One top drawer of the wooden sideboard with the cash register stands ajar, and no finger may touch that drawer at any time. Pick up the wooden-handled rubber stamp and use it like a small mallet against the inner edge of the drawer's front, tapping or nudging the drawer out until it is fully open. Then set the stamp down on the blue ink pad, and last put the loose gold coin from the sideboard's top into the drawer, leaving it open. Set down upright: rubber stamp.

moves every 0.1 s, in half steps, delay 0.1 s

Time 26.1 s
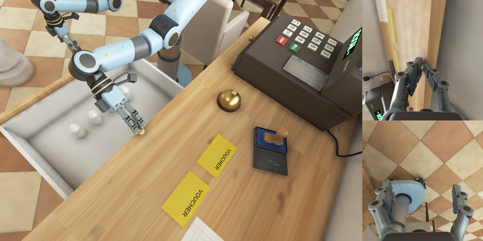C562 R383673435503600504422499563104e429639492 L485630307564557449455582535002e500608396

hold
hold
hold
L496496504503502506500
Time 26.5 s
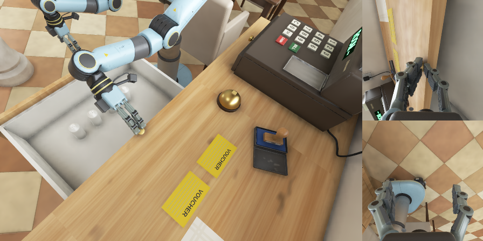C562 R383673435503600505422499563104e429639492 L485629307564557449455582535002e500608396

L490492510506502514500
L475494520511504528500
L463504528514506540500
L455532534518508549500
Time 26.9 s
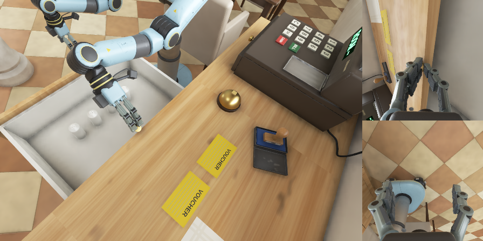C562 R383673435503600505422499563104e429639492 L480629310551571451443570542002e501610396

L452562534520508551500
L458594531518508547500
R501500499 L466616525514506537500
L477626520510504527500
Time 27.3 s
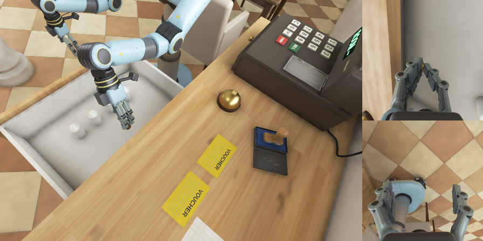C562 R383673435503600504422499563104e429639492 L472643316526587458428546552002e505615398

L486620511506502517500
L493600507504502510500
L497576503
L500548503
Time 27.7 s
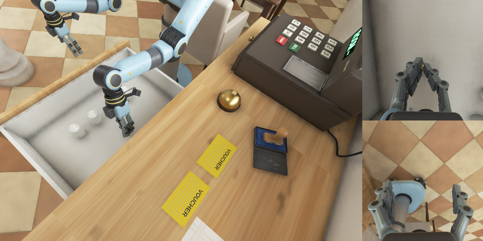C562 R383673435503600504422499563104e429639492 L469667318516591462425536555002e510623401

L500526503
hold
L501502501499500501510
hold
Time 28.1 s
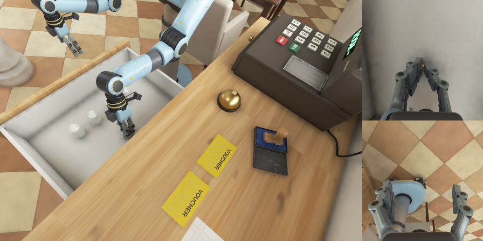C562 R383673435503600504422499563104e429639492 L469670318515591462425536555003e511624402

L501500501500500500500
L500498500
hold
hold
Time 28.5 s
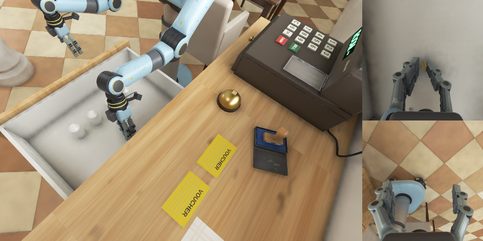C562 R383673435503600505422499563104e429639492 L469670318515591462425536555016e511624402

hold
L500488500
L500472500500500500510
L500446500501502504500
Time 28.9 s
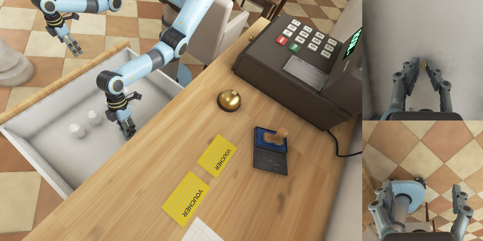C562 R383673435503600505422499563104e429639492 L469668318515591462425536555016e511623402

L499424501501502510524
R501498501 L499404499501502516500
L497392500503504523519
L496384499503504525500
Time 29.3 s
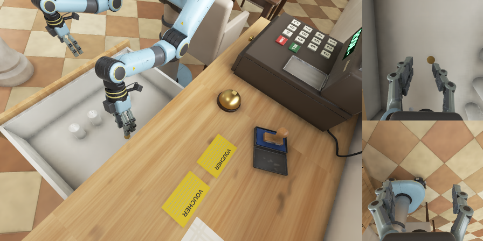C562 R383673435503600505422499563104e429639492 L469650318504593463422527557046e513623399

L497382500504506527523
L496386501504506527500
L496394501504504527513
L497418500504504521500
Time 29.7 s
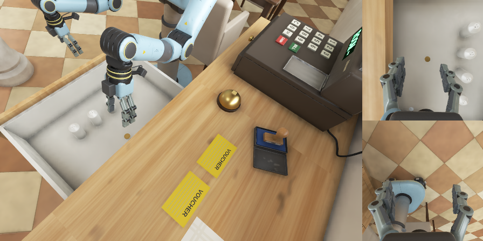C562 R383673435503600505422499563104e429639492 L468627319486593465421510560074e516618392

L499444499503502514500
L500472500
hold
hold
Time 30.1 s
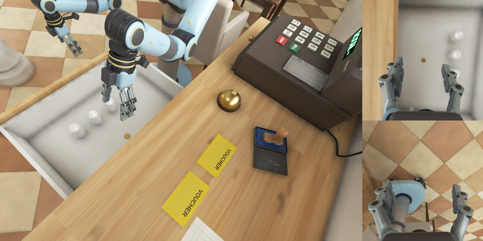C562 R383673435503600505422499563104e429639492 L468619319480592467421505561075e518615389

hold
hold
hold
hold
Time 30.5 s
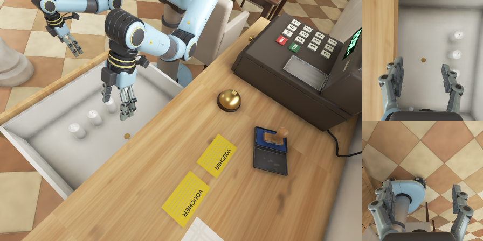C562 R383673435503600505422499563104e429639492 L468619319480592467421505561075e518615389

hold
hold
hold
hold
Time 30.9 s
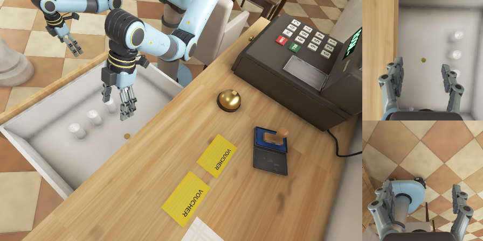C562 R383673435503600505422499563104e429639492 L468619319480592467421505561075e518615389

hold
hold
hold
hold
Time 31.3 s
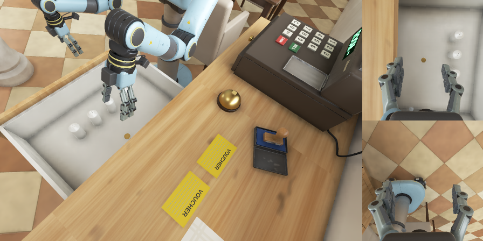C562 R383673435503600505422499563104e429639492 L468619319480592467421505561075e518615389

hold
hold
hold
hold
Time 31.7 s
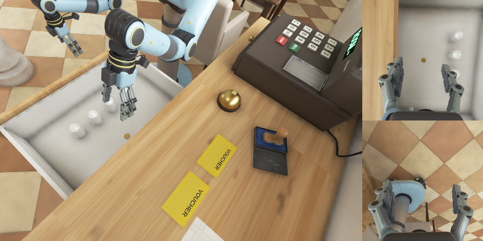C562 R383673435503600505422499563104e429639492 L468619319480592467421505561075e518615389

done
